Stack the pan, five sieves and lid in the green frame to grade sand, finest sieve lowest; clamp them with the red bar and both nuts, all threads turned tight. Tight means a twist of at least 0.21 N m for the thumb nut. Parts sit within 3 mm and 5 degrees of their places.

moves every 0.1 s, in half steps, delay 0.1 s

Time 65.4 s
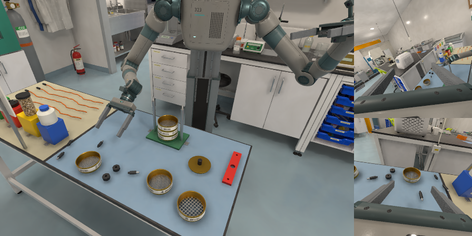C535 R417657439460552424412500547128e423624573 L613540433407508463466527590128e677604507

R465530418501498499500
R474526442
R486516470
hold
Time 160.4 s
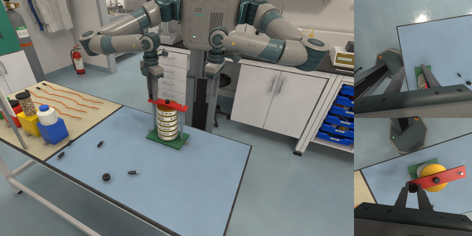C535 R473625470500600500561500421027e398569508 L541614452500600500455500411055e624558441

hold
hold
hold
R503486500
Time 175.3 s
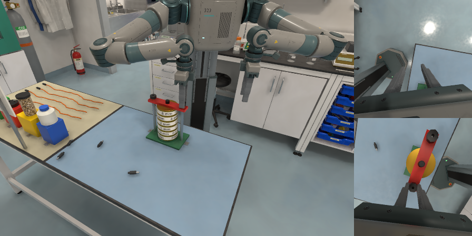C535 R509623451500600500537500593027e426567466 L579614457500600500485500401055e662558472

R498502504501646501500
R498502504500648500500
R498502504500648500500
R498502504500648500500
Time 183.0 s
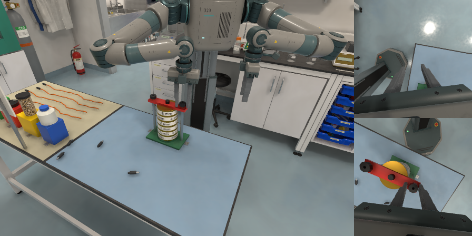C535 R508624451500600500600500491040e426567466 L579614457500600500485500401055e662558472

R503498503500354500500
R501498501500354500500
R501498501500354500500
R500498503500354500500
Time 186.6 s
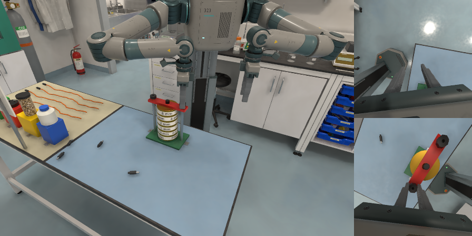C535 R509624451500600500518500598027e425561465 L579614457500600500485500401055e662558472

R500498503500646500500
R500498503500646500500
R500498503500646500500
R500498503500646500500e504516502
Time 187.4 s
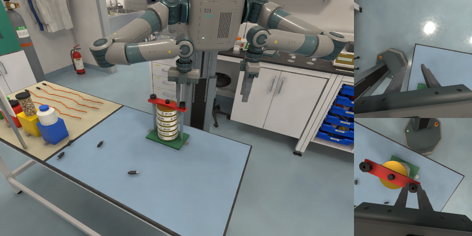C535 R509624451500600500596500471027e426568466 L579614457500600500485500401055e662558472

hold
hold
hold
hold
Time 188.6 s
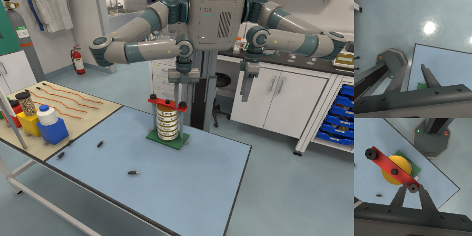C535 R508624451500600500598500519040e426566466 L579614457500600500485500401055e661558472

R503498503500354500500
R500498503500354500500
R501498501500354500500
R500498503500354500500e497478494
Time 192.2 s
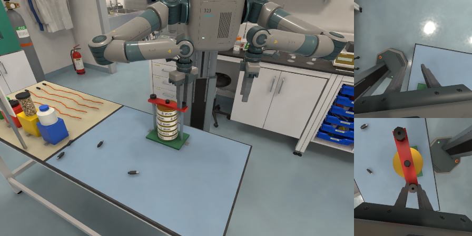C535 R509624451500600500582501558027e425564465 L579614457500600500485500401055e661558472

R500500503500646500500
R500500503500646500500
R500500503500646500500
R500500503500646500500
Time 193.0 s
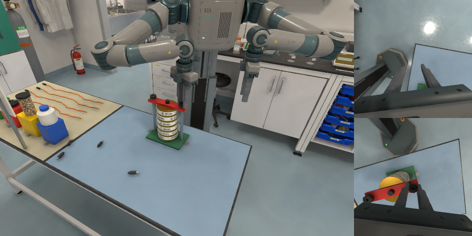C535 R509624451500600500560500420027e427570466 L579614457500600500485500401055e661558472

hold
hold
hold
R500500503500452500513
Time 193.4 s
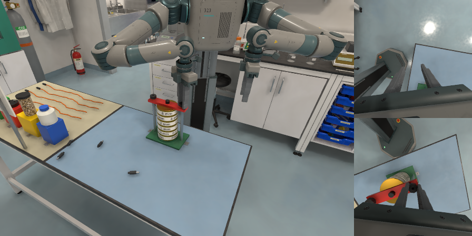C535 R509624451500600500556500417027e427570467 L579614457500600500485500401055e661558472

R500498503500406500500
R500498500500370500500
R501496501500358500500
R501498501500356500500
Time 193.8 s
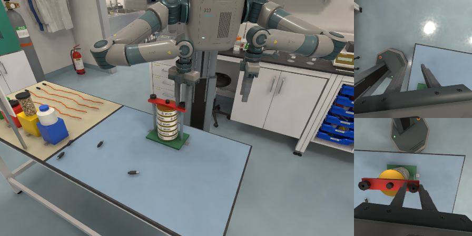C535 R508624451500600500589500455040e426569466 L579614457500600500485500401055e661558472

R501498501500354500500
R503498503500354500500
R501498504500354500500e495476494
R500498503500354500500
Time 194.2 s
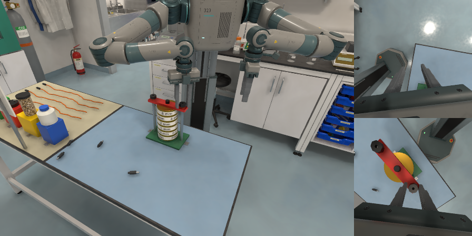C535 R508624451500600500593500536040e426566466 L579614457500600500485500401055e661558472

R500498503500354500500
R501498501500354500500
R503498503500354500500
R501498501500354500500
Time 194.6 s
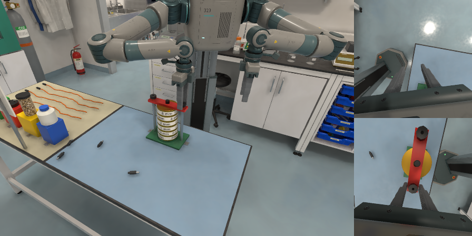C535 R508624451500600500536500593040e425562465 L579614457500600500485500401055e661558472

R501498501500354500500
R501498501500354500500
R501498501500356500500e502480493
R501496501499356499500
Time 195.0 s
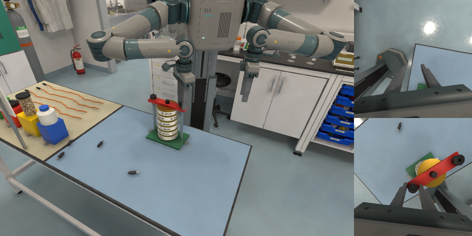C535 R508624451500600500454500589040e425560464 L579614457500600500485500401055e661558472

R500496503499354499500
R501496504499354499500
R501498504500354500500
R503498503500354500500e506480492
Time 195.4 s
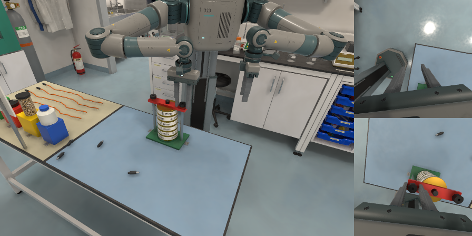C535 R508624451501600500403501526040e424557464 L579614457500600500485500401055e661558472

R501498501500360500500
R503498503500390500500
R501498501500424500500
R500498503500460500500
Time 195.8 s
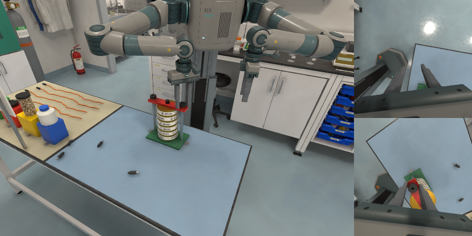C535 R508624451500600500411500454040e424554463 L579614457500600500485500401055e661558472

hold
hold
R503498503500500500460
hold
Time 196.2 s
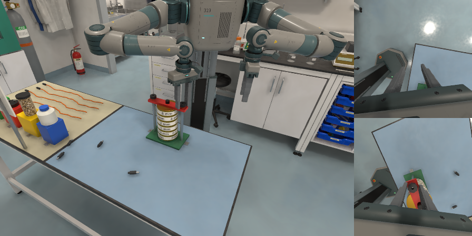C535 R508624451500600500417500444040e424553463 L579614457500600500485500401055e661558472

hold
hold
R501498501500508500500
R501498501499544501500
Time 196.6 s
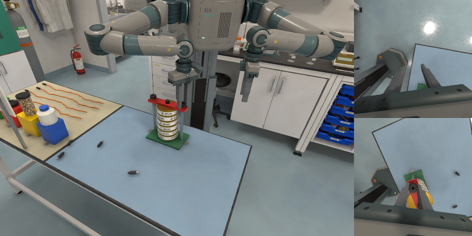C535 R509624452500600501417501444027e424553463 L579614457500600500485500401055e661558472

R501498501499588501500
R501498501499622501500
R500498500499638501500
R500498500499642501500
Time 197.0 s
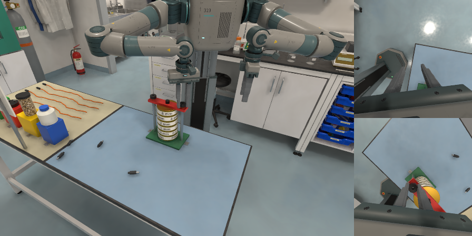C535 R509624452501600500401501489027e424555463 L579614457500600500485500401055e661558472

R500498500499646501500e503512500
R499498501499646501500
R499498501500646500500
R499498501500646500500
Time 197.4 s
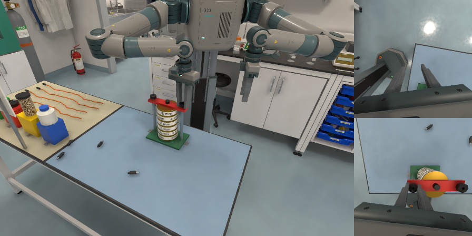C535 R509624452501600500425501566027e424557464 L579614457500600500485500401055e661558472

R499498501501646501500
R499498501501646501500
R499498501501646501500
R499498501501646501500e506516500
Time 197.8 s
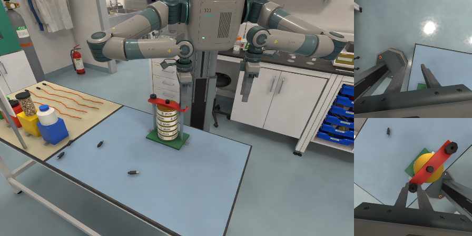C535 R509624451500600499499501600027e425561464 L579614457500600500485500401055e662558472

R499498501501646501500
R497498503500646500500
R498498504500646500500
R498498504500646500500
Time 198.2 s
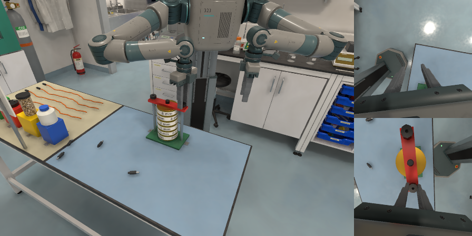C535 R509624451500600499574501568027e425563465 L579614457500600500485500401055e661558472

R498498504500646500500e503516503
R498498504500646500500
R500498503500638500500
R500498503500598500500
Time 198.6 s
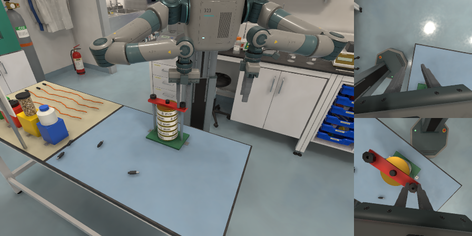C535 R509624451499600500600500491027e426567466 L579614457500600500485500401055e661558472

R500498503500554500500
hold
hold
hold
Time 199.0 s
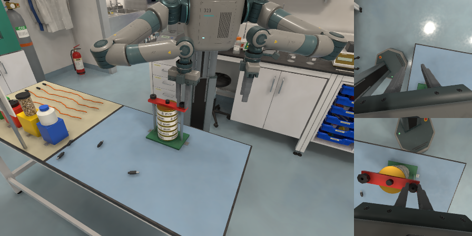C535 R509624451499600500591501459027e426568466 L579614457500600500485500401055e661558472

hold
R500498503500454500513
R500498503500406500500
R501498504501370499500
R503498503501358499500
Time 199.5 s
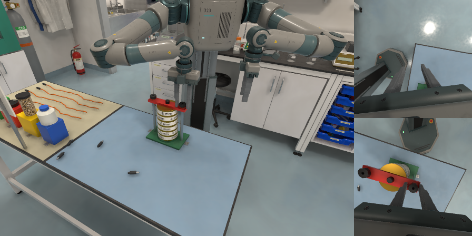C535 R508624451499600500598501478040e426568466 L579614457500600500485500401055e661558472

R503498503500356500500e496474493
R501498501500354500500
R501498501500354500500
R501498501500354500500
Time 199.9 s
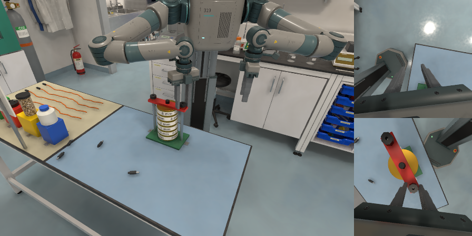C535 R508624451500600500583500556040e425564465 L579614457500600500485500401055e661558472

R501498504500354500500
R501498501499354499500
R500498503500354500500
R501498501500354500500
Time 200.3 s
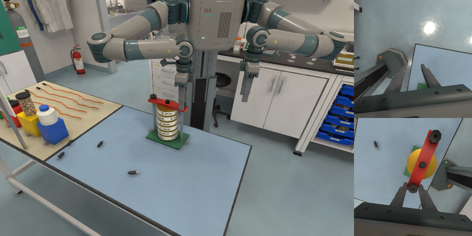C535 R508624451500600500513500599040e425561464 L579614457500600500485500401055e661558472

R503498503500354500500
R503498503499356499500e500478494
R501498501499356499500
R500498503499354499500
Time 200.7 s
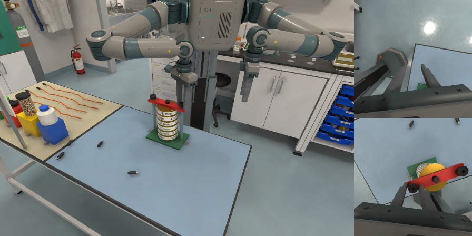C535 R509624451500600500435500576040e425559464 L579614457500600500485500401055e661558472

R500496503500354500500
R501496504500358500500
R503498503500384500500
R503498503500414500500
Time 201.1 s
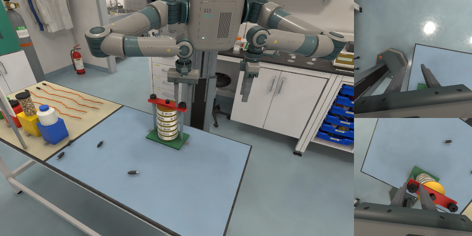C535 R508624451500600500400500504040e424555463 L579614457500600500485500401055e661558472

R501498501500450500500
hold
hold
R500498503500500500460
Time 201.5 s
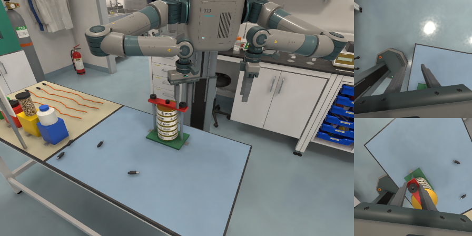C535 R508624451500600500406500465040e424554463 L579614457500600500485500401055e661558472

hold
hold
R500498503
R500498503499508501500
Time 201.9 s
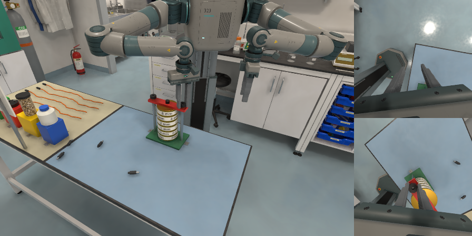C535 R509624451500600501406501465027e424554463 L579614457500600500485500401055e661558472

R500498503499544501500
R500498503499588501500
R500498503499622501500e503510500
R500498503499638501500
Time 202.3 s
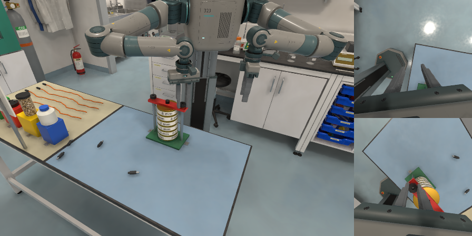C535 R509624451500600500401501485027e424555463 L579614457500600500485500401055e661558472

R500498503500642500500
R500498503500644500500
R500498503500646500500
R500498503500646500500
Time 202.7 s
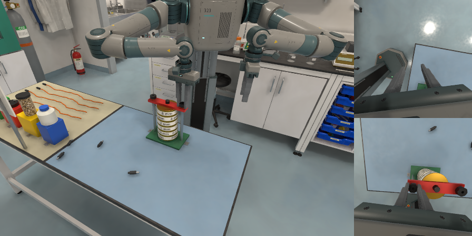C535 R509624451501600500420501560027e424558464 L579614457500600500485500401055e661558472

R500498503501646501500
R500498503501646501500e503514500
R500498503501646501500
R500498503501646501500
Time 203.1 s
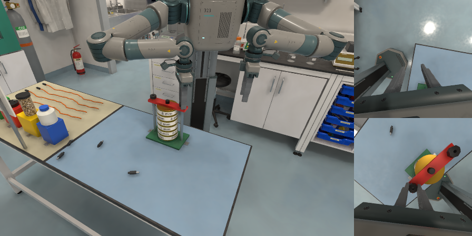C535 R509624451500600499491501600027e425561465 L579614457500600500485500401055e661558472

R500498503501646501500
R500498503500646500500
R500498503500646500500
R500498503500646500500e504516502
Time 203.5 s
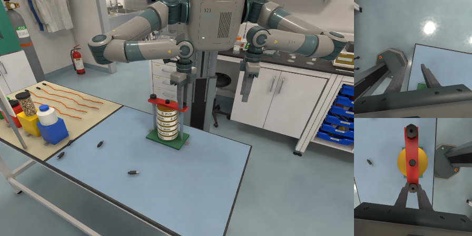C535 R509625451500600499568501573027e425564465 L579614457500600500485500401055e661558472

R500498503500646500500
R500498503500646500500
R500498503500646500500
R500498503500638500500
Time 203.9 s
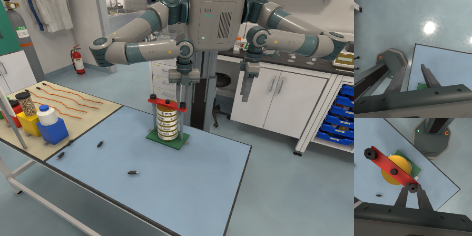C535 R509625451500600500600500498027e426567466 L579614457500600500485500401055e661558472

R500498503500600500500
R500498503500556500500
hold
R500498503500510500500
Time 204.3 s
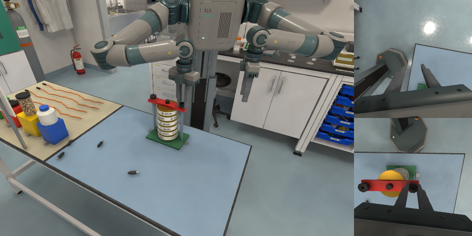C535 R509625451500600500581500441027e426570466 L579614457500600500485500401055e661558472

hold
hold
R500498503500506500517
hold
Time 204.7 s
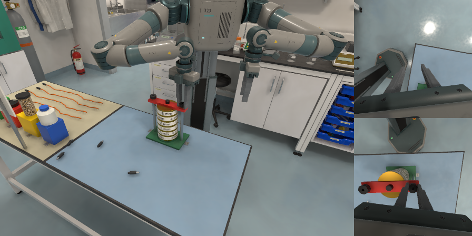C535 R509625451500600500580500440027e426570466 L579614457500600500485500401055e661558472

R500498503500504500500
hold
R501490501
R501474501
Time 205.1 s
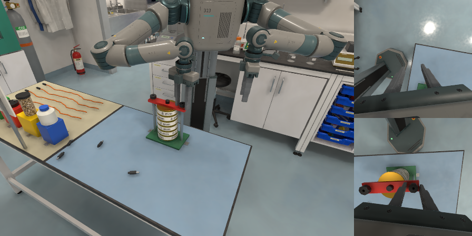C535 R508625452500600500578500438044e426570467 L579614457500600500485500401055e661558472

R501450504e503470486
R501430510e498444480
R499418523e495430480
R496418539e494428484
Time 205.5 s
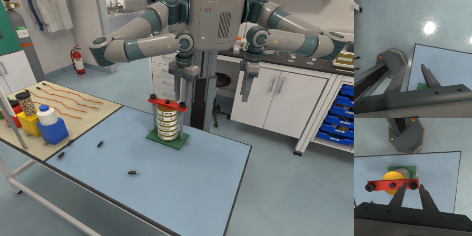C535 R508617452500600500578500438044e426566465 L579614457500600500485500401055e661558472

R492424556e485430492
R489432565e490436495
R490444563e487448498
R492454553
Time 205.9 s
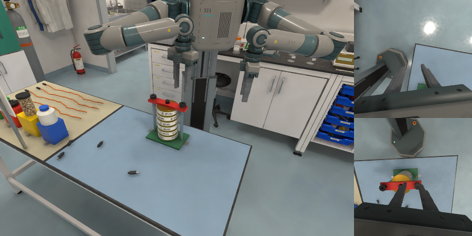C535 R507604460500600500578500438044e424554463 L579614457500600500485500401055e661558472

R497470538
R498482521
hold
hold
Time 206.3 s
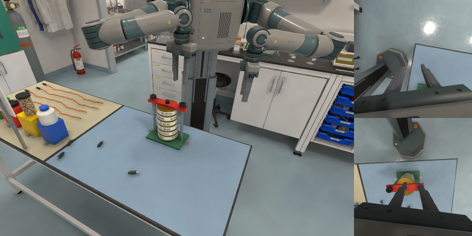C535 R506600466500600500578500438044e423549463 L579614457500600500485500401055e661558472

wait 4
R501500504
hold
hold
hold
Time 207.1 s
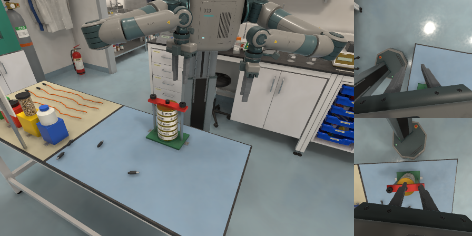C535 R505600466500600500578500438044e423549463 L579614457500600500485500401055e661558472

hold
hold
hold
hold
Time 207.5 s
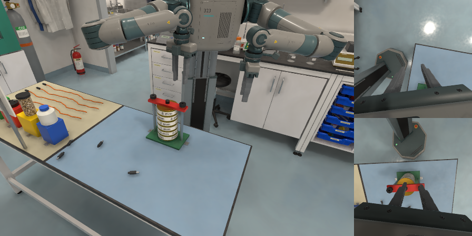C535 R505600466500600500578500438044e423549463 L579614457500600500485500401055e661558472

hold
hold
hold
hold
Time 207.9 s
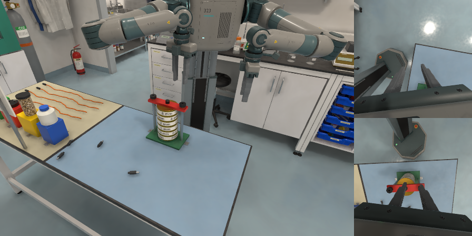C535 R505600466500600500578500438044e423549463 L579614457500600500485500401055e661558472

done
